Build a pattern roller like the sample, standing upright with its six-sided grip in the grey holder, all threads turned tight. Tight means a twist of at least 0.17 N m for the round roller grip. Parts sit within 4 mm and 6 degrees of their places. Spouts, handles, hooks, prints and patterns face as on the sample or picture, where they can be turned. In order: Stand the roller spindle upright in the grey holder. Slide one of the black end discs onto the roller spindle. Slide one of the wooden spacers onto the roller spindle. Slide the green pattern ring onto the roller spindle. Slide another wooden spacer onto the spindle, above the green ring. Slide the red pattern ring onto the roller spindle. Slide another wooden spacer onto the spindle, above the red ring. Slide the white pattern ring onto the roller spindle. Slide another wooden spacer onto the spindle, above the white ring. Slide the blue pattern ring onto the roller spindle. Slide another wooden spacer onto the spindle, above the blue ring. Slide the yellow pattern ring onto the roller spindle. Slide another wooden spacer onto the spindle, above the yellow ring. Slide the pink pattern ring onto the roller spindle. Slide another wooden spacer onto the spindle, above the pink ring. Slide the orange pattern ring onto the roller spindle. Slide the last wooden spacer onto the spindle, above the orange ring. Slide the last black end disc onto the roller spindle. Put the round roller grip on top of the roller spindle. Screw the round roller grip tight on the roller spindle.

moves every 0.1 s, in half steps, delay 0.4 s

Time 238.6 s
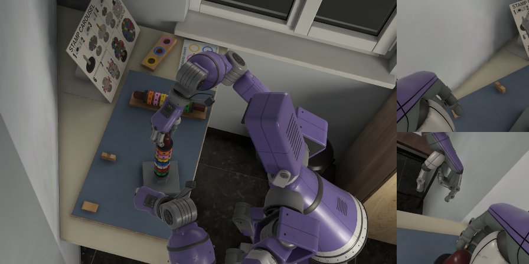C558 R507808437501600500446500416033t515523624i524571625m506570625r490540565e556803503 L500822391512594532594500465038t515489624i515417625m506456574r490460566e546816310

R500500500502596500500t501514496m500492497r500500497
R500500500500616500500t501514496i499492498m500490497r500500497
R500500498500618500500
R500500500500620500500r500500497e499452459
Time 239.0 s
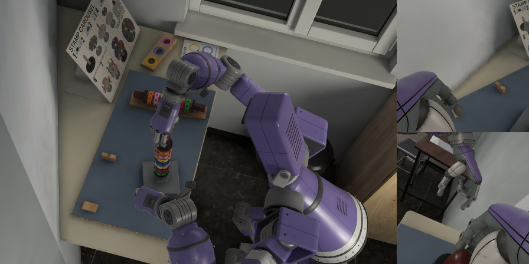C558 R507808437500600500448500415028t515527624i523569625m506569625r490540564e558802505 L500822391512594532594500465038t515489624i515417625m506456574r490460566e546816310

R500500498500618500500t501515496i499494499
R498500498500620500500r500501497e490446422
R498500500500612500500t500512497i500495499m500493498
R500500500502584500500t500504499i500498499m500498499r500500501e496462432
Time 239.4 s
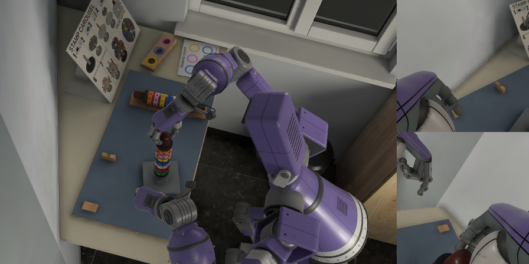C558 R507808438501600500403501477027t515527624i523568625m506569625r490540560e562792502 L500822391512594532594500465038t515489624i515417625m506456574r490460566e546816310

R502500500502548500500t500499500i500501500m500501500
R502498500500512500500t500499500m500501500
R500500500498480500500t500498500i500502500m500502500
R500500500500438500500
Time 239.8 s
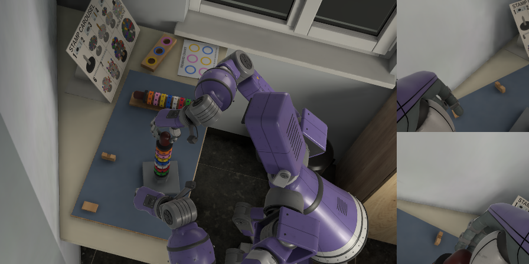C558 R507808437500600499416500554027t515526624i524568625m506569625r490541557e560783487 L500822391512594532594500465038t515489624i515417625m506456574r490460566e546816310

R500500500500402500500t500499500
R500500502500384500500r500500501e513550585
R500500502500380500500t500499500i500501500r500500504
R500500500498380500500t500498500r500500505
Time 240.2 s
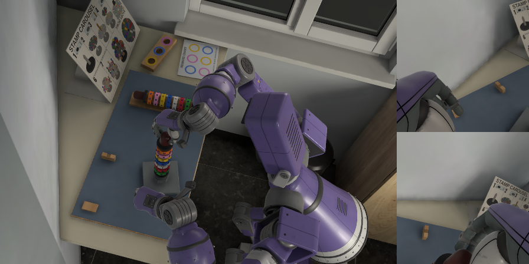C558 R507808437500600500417500556032t515524624i524570625m506571625r490541559e560783490 L500822391512594532594500465038t515489624i515417625m506456574r490460566e546816310

R500500500498380500500m500501500r500500505
R498500502498382500500
R498500500498388500500t500502501i500499501m500497500r500500502e472542488
R500502498498416500500t500508501i500494501m500491500
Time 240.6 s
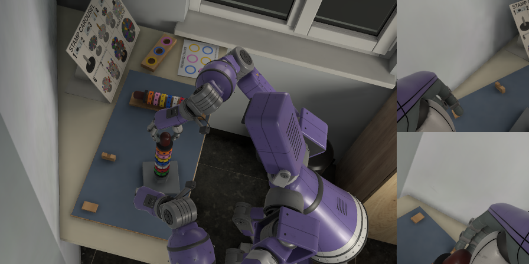C558 R507808437500600501402500480033t515523624i524571625m506572625r490540562e561795504 L500822392512594532594500465038t515489624i515417625m506456574r490460566e546816310

R500500500500452502500t500501500i500501500m500499500
R500500500500488502500t501507498i499497499m500497499r500500499
R500500500500520500500t501513496i499496498m500495497r500500497
R500500500502562498500t501517495i499492498m500492497
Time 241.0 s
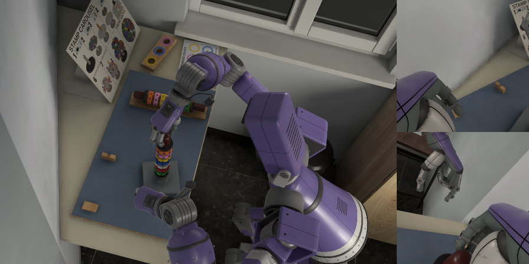C558 R507808437501600500447500415033t515523624i524571625m506571625r490540566e556804503 L500822391512594532594500465038t515489624i515417625m506456574r490460566e546816310

R500500500502598498500t501515496m500492497r500500497
R502500500500616500500t501513497i499494499r500500497e535444509
R502500500500620502500t501515497i499493499m499492498
R500500500500618500500t501515496r500500497
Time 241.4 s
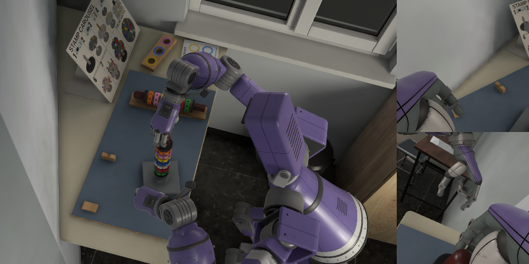C558 R507808437500600500449500414027t515526624i523568625m506569625r490540564e557803504 L500822391512594532594500465038t515489624i515417625m506456574r490460566e546816310

R498500498500620500500
R498500498500620500500m500492497r500501497e494438421
R500500500500614500500t501511497i500495499m500494498
R500500500502584500500t500504499i500498499m500498499r500500501
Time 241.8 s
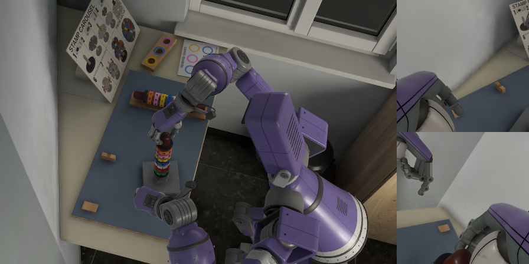C558 R507808438500600500403500477027t515527624i523568625m506569625r490540561e562792502 L500822392512594532594500465038t515489624i515417625m506456574r490460566e546816310

R500500500502548500500t500499500i500501500m500501500
R500500500500510500500t500499500i500502500m500501500
R500500500498480500500t500499500i500502500m500502500
R500500500500438500500t500498500i500503500m500502500
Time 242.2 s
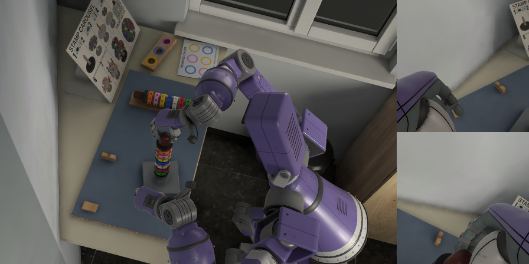C558 R507808438500600499416500555027t515526624i524568625m506568625r490541558e560782487 L500822391512594532594500465038t515489624i515417625m506456574r490460566e546816310

R500500500500408500500t500498500m500502500e513532572
R502500502500414500500i500501500
R502500502500440500500t500499500r500500501
R500500498500456500500t500499500r500499503
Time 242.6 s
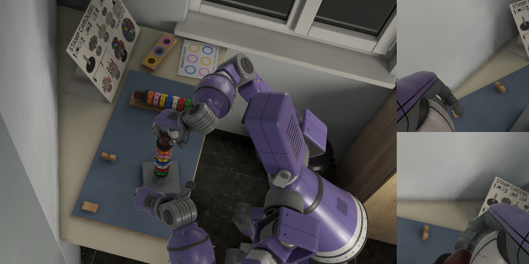C558 R507808437500600500417500556031t515524624i524570625m506571625r490541560e560783490 L500822391512594532594500465038t515489624i515417625m506456574r490460566e546816310

R500500498500460500500t500499500r500499504
R500500500498460500500t500499500r500500504
R500500502498456500500r500500503
R500500500500430500500i500501500e498534526
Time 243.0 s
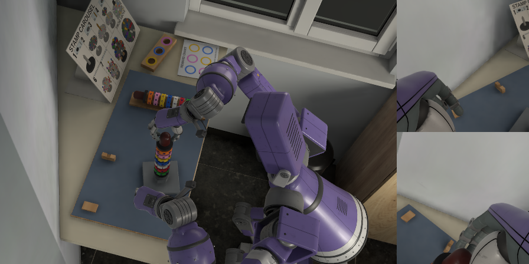C558 R507808437500600500400500503034t515523624i524572625m506572625r490540561e562789500 L500822391512594532594500465038t515489624i515417625m506456574r490460566e546816310

R500500500500400500500r500500501
R500500502498384500500
R498502502498386500500t500502500i500498500m500497500r500500501
R498500500500416500500t500508500i500492500m500492500
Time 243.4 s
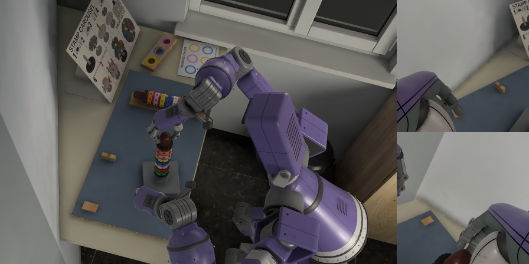C558 R507808437500600500403500476035t515522624i524572625m506572625r490540565e561795504 L500822391512594532594500465038t515489624i515417625m506456574r490460566e546816310

R498500498500448500500t500502500i500497500m500498500
R500500500502478500500t501505499m500499499r500500499
Rt501511497i499498499m500497498r500500497e504494501
Rt501517495i499495498m500493497
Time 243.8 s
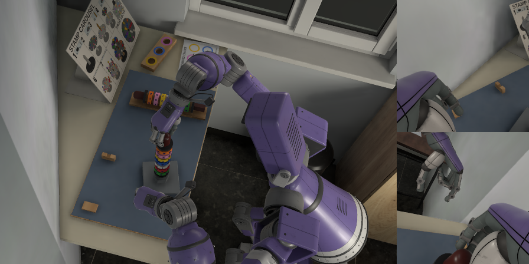C558 R507808438500600499447500415033t515523624i524571625m506571625r490540566e556804503 L500822392512594532594500465038t515489624i515417625m506456574r490460566e546816310

Rt500514496i499494498r500500497
R500500500500502500500t500514496i499492498m500491497r500500497
R500498500500512500500t500514497
R500498500500528500500i499493499r500500497
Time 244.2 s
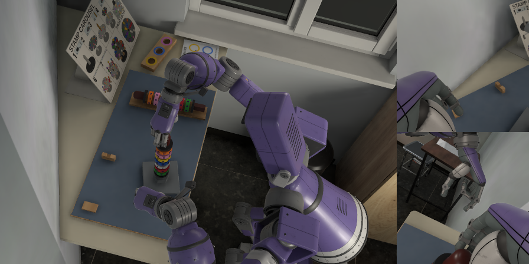C558 R507808438500600500460500408028t516526624i524569625m506569625r490540564e555804502 L500822391512594532594500465038t515489624i515417625m506456574r490460566e546816310

R502500500500564500500r500501497
R502500500500596500500
R502500498500614500500t502515496m500492498r500501498
R500500498500618500500e524438485
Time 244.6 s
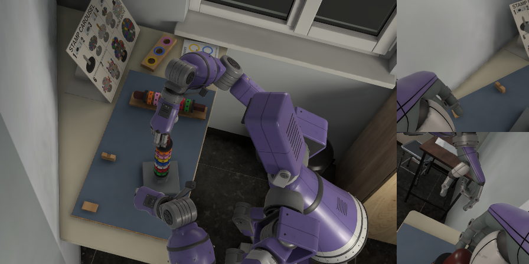C558 R507808438500600500455500411027t515527624i523568624m506568625r490540561e556803503 L500822391512594532594500465038t515489624i515417625m506456574r490460566e546816310

R498500498500618500500r500501498
R498500498500622500500
R500500500500620500500e494440423
R500500500500614500500t502511497i500495499m500494498r500501499
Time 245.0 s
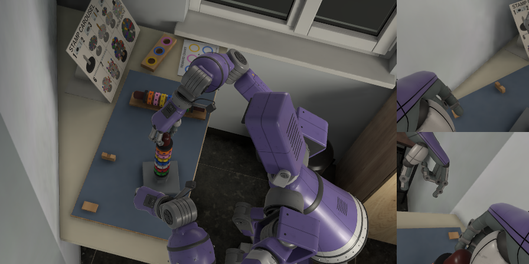C558 R507808438501600500410501457027t514527624i523568625m506569625r490541558e562795505 L500822391512594532594500465038t515489624i515417625m506456574r490460566e546816310

R500500500502586502500t501504499i500498499m500498499r500500501
R500500498502550500500t500499500i500501500m500501500
R500500500500510500500t500499500r500499501
R500500500498480500500t500498500i500502500m500502500
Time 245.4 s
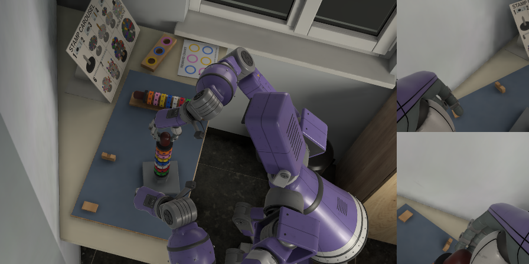C558 R507808438501600500407501538027t514527624i523568625m506569625r490542556e561783491 L500822391512594532594500465038t515489624i515417625m506456574r490460566e546816310

R500500500498438500500i500502500m500502500e511518552
R500500500500402498500t500499500
R502500502500384500500t500498500r500500501
R500500502500378500500r500499504e506560575
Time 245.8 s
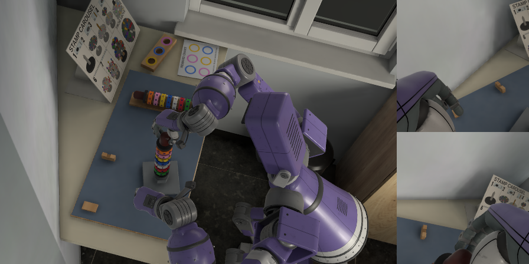C558 R507808437500600500422500562030t514525624i524569625m506570625r490542557e560782487 L500822391512594532594500465038t515489624i515417625m506456574r490460566e546816310

R500500502498378500500r500499506
R500500500498380500500i500501500r500499506
R498500500498382500500t501499500r500500505
R498500500498386502500t501502500i500499500m500497500e468548489
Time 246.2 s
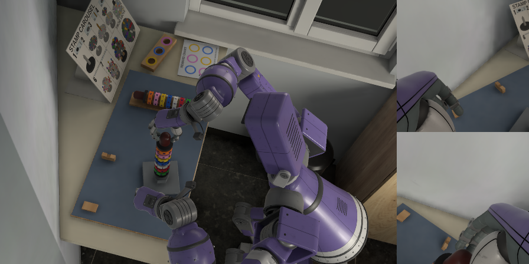C558 R507808437500600500400500500034t514523624i524571625m506572625r490541558e562791502 L500822391512594532594500465038t515489624i515417625m506456574r490460566e546816310

R498500500498416502500t501508500i500493500m500492500r500500502
R500500500500450502500t500502500i500501500m500499500
R502500500500490500500t500506499i499499500m500498499r500500499
R500502500500522500500t500512497i499497499m500496497r500500497
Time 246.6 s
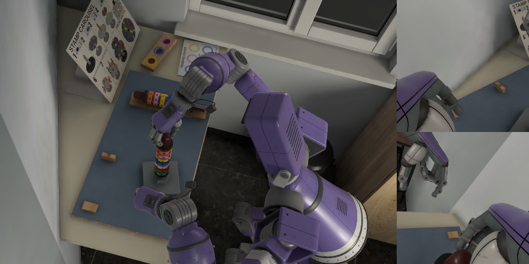C558 R507808437501600500432501426035t515522624i524572625m506572625r490540565e558802505 L500822391512594532594500465038t515489624i515417625m506456574r490460566e546816310

R500500500502562498500t501515496i499493499m500493497e528476522
R500500500502596498500r500500497
R502500500500614500500t501512497m500492498r500500497
R500500498500618502500t501513497i499494499m500491498
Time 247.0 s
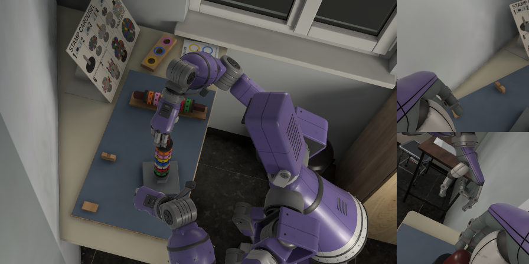C558 R507808437500600499455500411029t515525624i523570625m506569625r490540565e556804504 L500822391512594532594500465038t515489624i515417625m506456574r490460566e546816310

R500500500500620500500t501514497r500500497e499452459
R498500498500620500500t501515496
R498500498500618500500r500501497e490448424
R500500500500614500500t501511497i500496499m499494498e494444415
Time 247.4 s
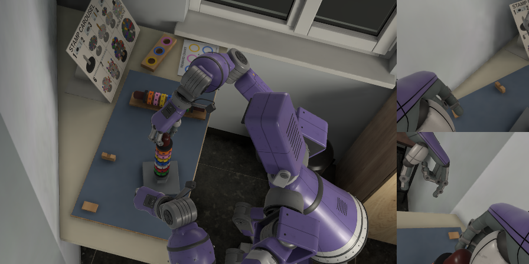C558 R507808438501600500410501457027t515527624i523568625m506569625r490540561e562794505 L500822391512594532594500465038t515489624i515417625m506456574r490460566e546816310

R500500500502584500500t500504499i500498499m500498499r500500501
R500500500502548500500t500499500i500501500m500501500
R500500500500510500500t500499500
R502500500500478500500t500498500i500502500m500502500
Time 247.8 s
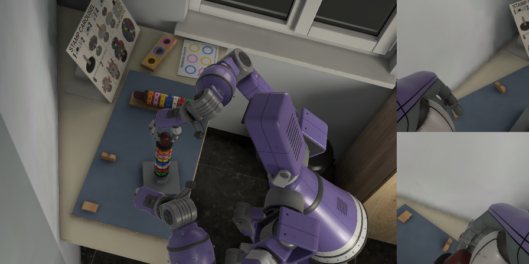C558 R507808437500600499408500539027t515526624i523568625m507569625r490541558e560784490 L500822391512594532594500465038t515489624i515417625m506456574r490460566e546816310

R500500500500436500500i500502500m500502500
R500500500500402500500i500502500e514534577
R500502502498384498500t500498500r500500502
R502500502498380500500r500499503
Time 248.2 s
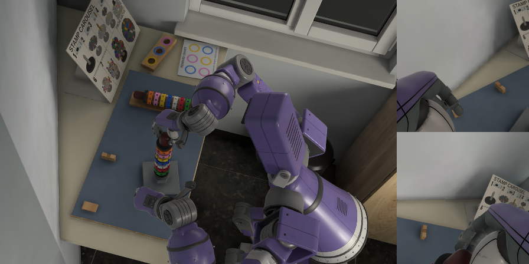C558 R507808437500600500422500562030t515524624i523569625m506570625r490541559e560782487 L500822391512594532594500465038t515489624i515417625m506456574r490460566e546816310

R500500500498380500500r500499504
R500500500500380500500r500500504e491562535
R498500500500380500500i500501500
R498500500498386502500t500502500i500498500m500497500r500500502
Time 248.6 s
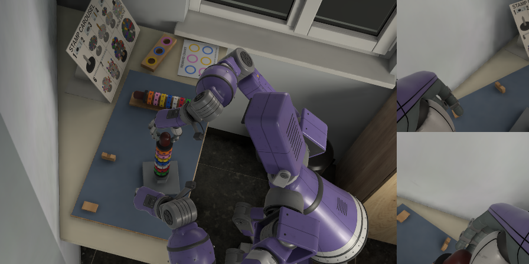C558 R507808437501600500400501500034t515523624i523571625m506572625r490541561e561792502 L500822391512594532594500465038t515489624i515417625m506456574r490460566e546816310

R498502500498414502500t500508500i500493500m500492500
R500500500500454500500t500501500i500500501m500499500r500500501
R502500500500490500500t500506499i500499500m500498499r500500499
R502500500500520500500t501512497i499497499m500496498r500500497e510490510
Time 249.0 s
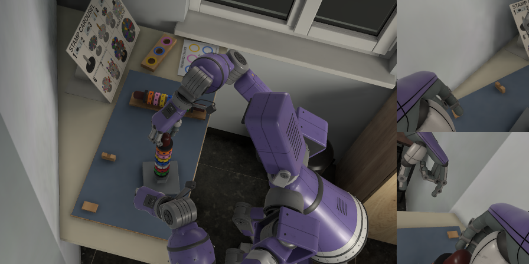C558 R507808437500600501433501426035t515522624i524572625m506572625r490540565e557803504 L500822391512594532594500465038t515489624i515417625m506456574r490460566e546816310

R500500502500562500500t501516496i499493498m499492497
R500500500502598500500r500500497
R500500498500616500500t501515496i499492498m500490497r500500497e531446507
R500500498500620500500m500491497
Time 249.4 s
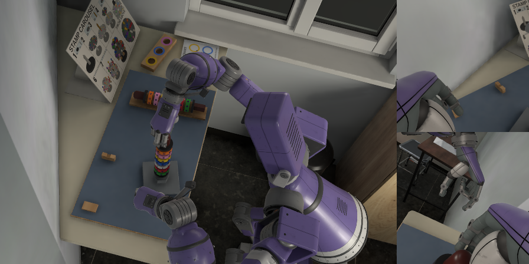C558 R507808437500600499455499411029t515525624i524569625m506569625r490540565e556805503 L500822391512594532594500465038t515489624i515417625m506456574r490460566e546816310

R500500500500620500500r500500497
R500500500500622500500r500501497e503434439
R500500500500618500500
R500498500500612500500t501512497i500495499m500494498
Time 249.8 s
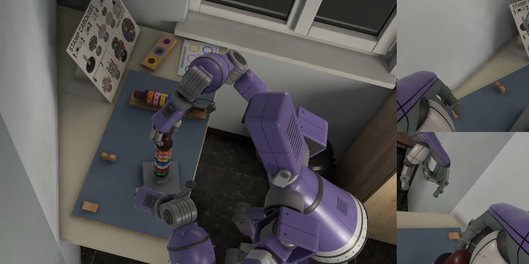C558 R507809437500600500410500457026t515527624i523568625m506568625r490540561e562795505 L500822391512594532594500465038t515489624i515417625m506456574r490460566e546816309

R498498498500584500500t500504499i500498499m500498499r500499501
R500500498500548500500t500499500i500501500m500501500
R500500500500510500500t500499500i500501500m500501500
R500500502500478500500t500498500i500502500m500502500e506500518
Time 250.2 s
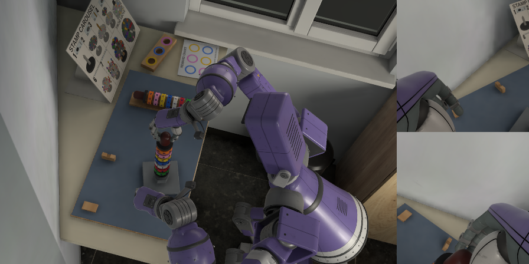C558 R507809438501600500408501539026t515527624i523568625m506568625r490541558e561783491 L500822391512594532594500465038t515489624i515417625m506456574r490460566e546816310

R500500500500438500500i500502500
R502500500500402500500t500499500
R502500502500384500500e511554584
R500500502500380500500t500499500r500500503
